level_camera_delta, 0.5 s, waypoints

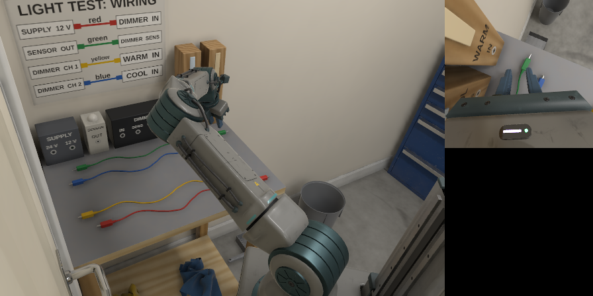R 32 710 1040, 22 92 34, 84 0 -55, 27. Base. Camera 1616, 5 62 78, 100 -8 0

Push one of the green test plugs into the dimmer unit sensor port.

R506501501500530500500
